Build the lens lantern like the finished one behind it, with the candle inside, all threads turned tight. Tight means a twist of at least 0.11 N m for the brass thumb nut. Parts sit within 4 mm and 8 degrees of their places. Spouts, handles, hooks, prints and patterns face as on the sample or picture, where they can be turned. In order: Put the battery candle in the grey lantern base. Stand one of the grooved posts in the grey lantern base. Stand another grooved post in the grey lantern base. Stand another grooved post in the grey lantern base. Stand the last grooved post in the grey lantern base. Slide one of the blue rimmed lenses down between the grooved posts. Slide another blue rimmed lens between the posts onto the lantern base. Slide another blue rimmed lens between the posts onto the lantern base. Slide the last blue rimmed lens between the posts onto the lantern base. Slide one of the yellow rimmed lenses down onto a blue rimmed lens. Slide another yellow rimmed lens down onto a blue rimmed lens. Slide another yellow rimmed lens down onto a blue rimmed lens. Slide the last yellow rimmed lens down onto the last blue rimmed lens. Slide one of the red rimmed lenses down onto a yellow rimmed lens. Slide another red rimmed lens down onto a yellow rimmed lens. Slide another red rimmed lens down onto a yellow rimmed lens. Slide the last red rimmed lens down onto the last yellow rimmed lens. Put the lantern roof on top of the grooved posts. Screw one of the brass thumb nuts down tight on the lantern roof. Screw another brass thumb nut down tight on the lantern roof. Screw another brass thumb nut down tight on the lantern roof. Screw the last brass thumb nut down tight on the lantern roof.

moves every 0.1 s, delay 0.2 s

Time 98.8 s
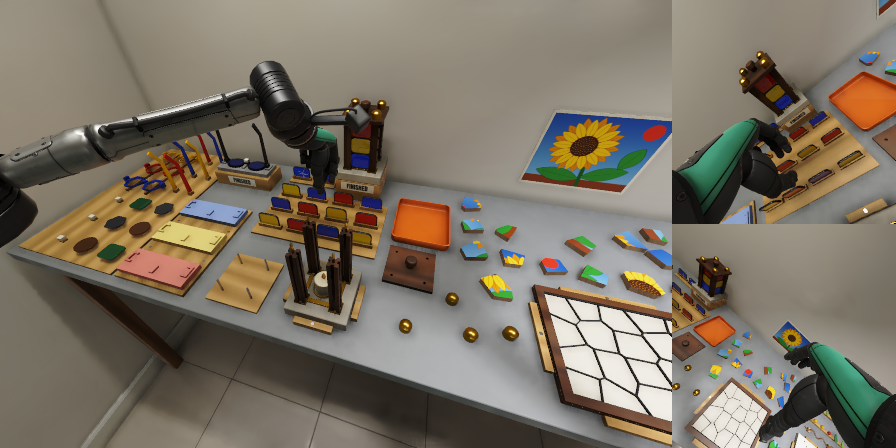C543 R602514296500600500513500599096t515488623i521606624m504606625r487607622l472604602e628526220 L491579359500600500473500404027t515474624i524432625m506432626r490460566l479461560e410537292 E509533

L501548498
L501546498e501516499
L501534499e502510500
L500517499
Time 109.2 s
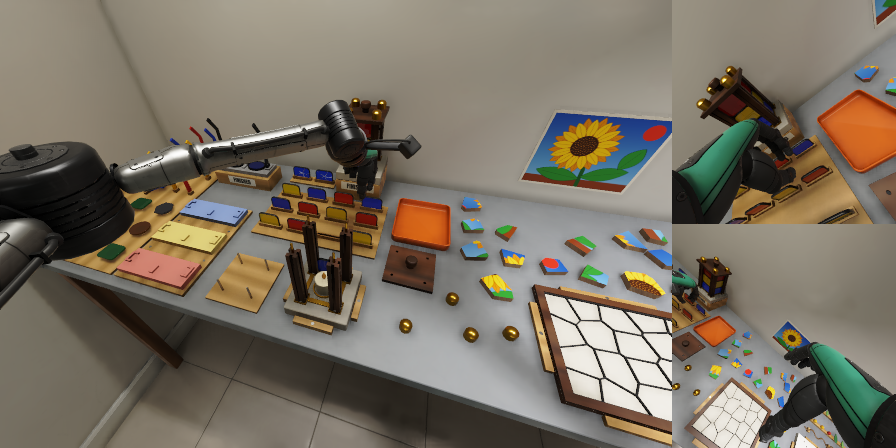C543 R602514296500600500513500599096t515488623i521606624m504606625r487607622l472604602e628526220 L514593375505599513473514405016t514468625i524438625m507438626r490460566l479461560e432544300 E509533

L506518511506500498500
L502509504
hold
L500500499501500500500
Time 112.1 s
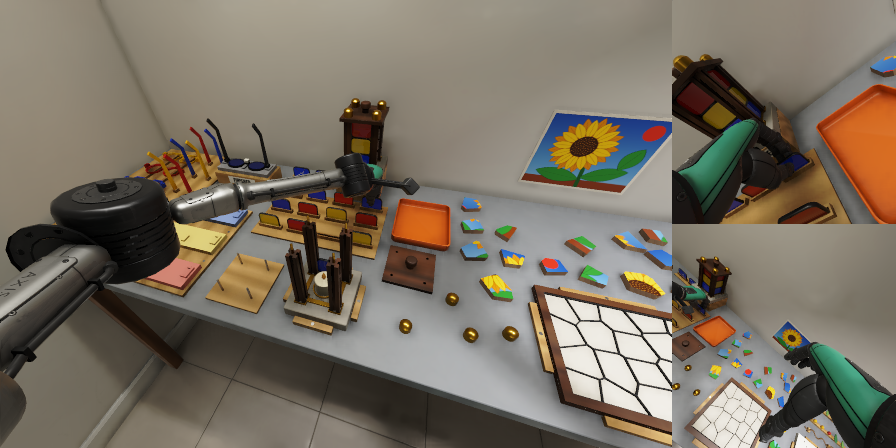C543 R602514296500600500513500599096t515488623i521606624m504606625r487607622l472604602e628526220 L518607383507597524475525407000t515461624i523446625m506446625r491460563l479461557e440553299 E509533

Lr500500497l500500498
L500493500
L500483500r499499497l500500498e497490502
L500474496500504500500e491485502
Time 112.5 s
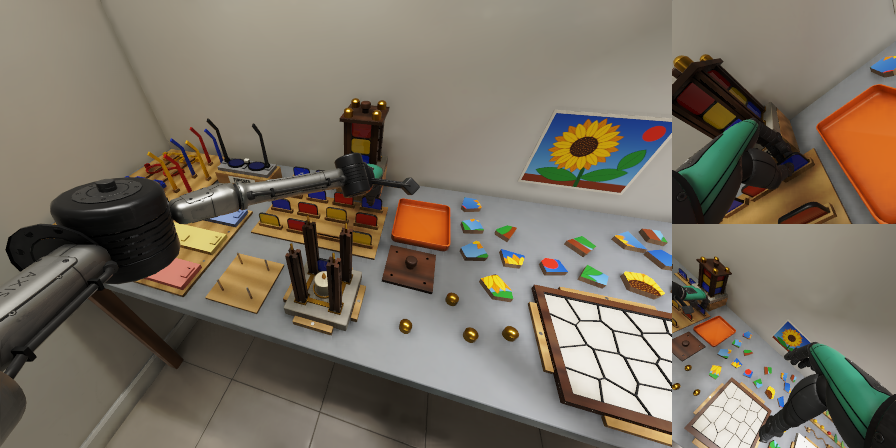C543 R602514296500600500513500599096t515488623i521606624m504606625r487607622l472604602e628526220 L518607383507597524475525407000t515461624i524446625m506446625r491460560l479460554e440552299 E509533

L500472488498512501500
L498469476496523502500m500505498r500499498l500499499
L496465462495533503500
L493462452495539503500
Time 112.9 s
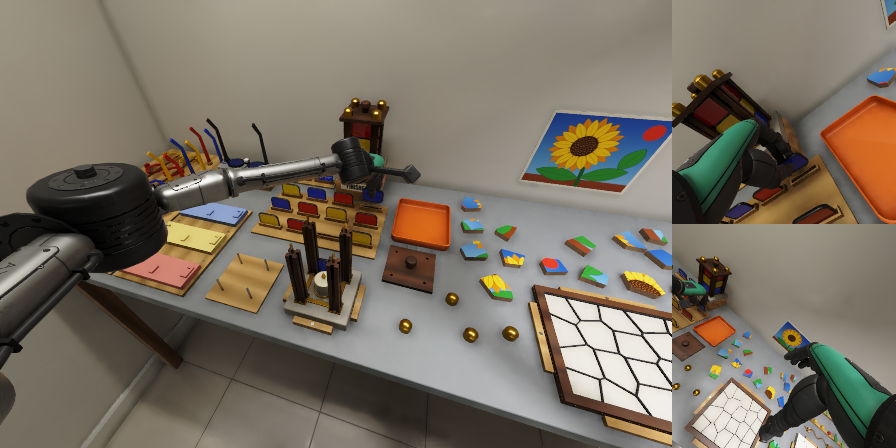C543 R602514296500600500513500599096t515488623i521606624m504606625r487607622l472604602e628526220 L519595379509597521460523411000t515461624i524446625m506446625r490459557l479460552e433546300 E509533

L491461448495540504500i499505498r500498499l500499499
L489462446495539505500
L487464445496538506500
L484466445496537506500
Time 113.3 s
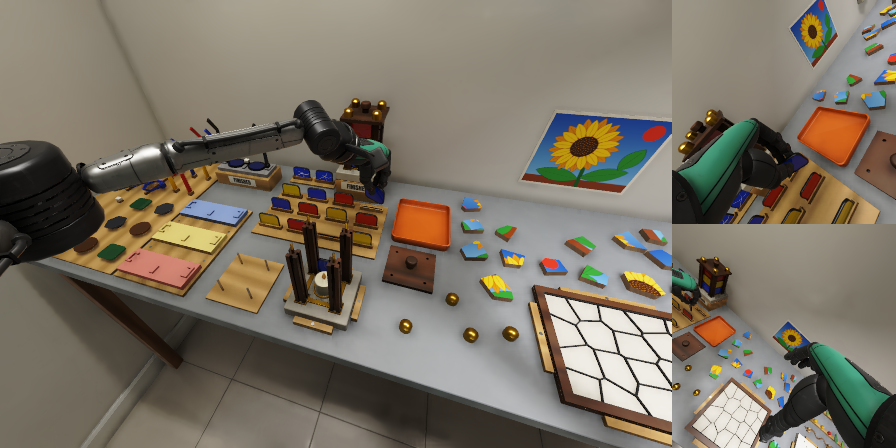C543 R602514296500600500513500599096t515488623i521606624m504606625r487607622l472604602e628526220 L516580358512599509419515443000t515461624i524447625m506446625r490457556l478459551e419539296 E509533

L481467445497536506500
L478468445498535506500e484491492
L476469446498534506500e487490493
L476476451499531505500e488493493
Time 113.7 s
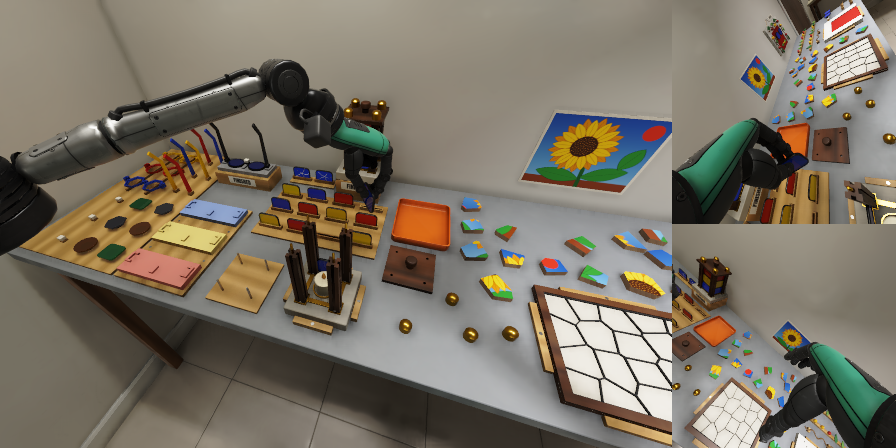C543 R602514296500600500513500599096t515488623i521606624m504606625r487607622l472604602e628526220 L510568338507600502402507484000t515461624i524447625m506446625r490457556l478458551e411537292 E509533

L478489460499525504500
L484505473499517503500
L491519486499509502500
L497521496
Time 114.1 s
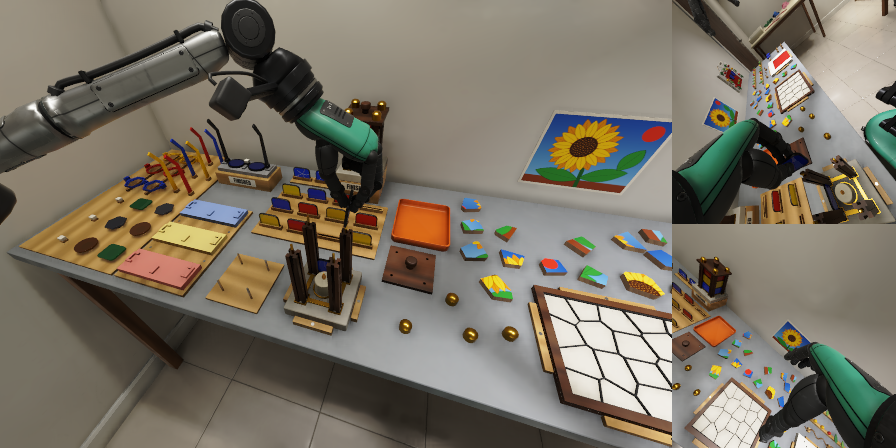C543 R602514296500600500513500599096t515488623i521606624m504606625r487607622l472604602e628526220 L500562319501600501403501525000t515461624i524447625m506446625r490457556l478458551e406536290 E509533

L499512499499501501500
hold
hold
hold
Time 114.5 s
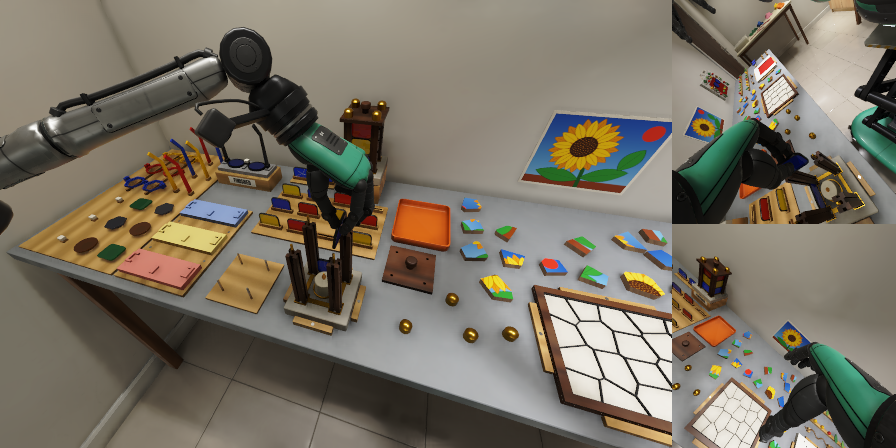C543 R602514296500600500513500599096t515488623i521606624m504606625r487607622l472604602e628526220 L499567317500600500404500528000t515461624i524447625m506446625r490457556l478458551e406538289 E509533

hold
L500504499499499496500
L500508498499499493500
L499510498500499494500
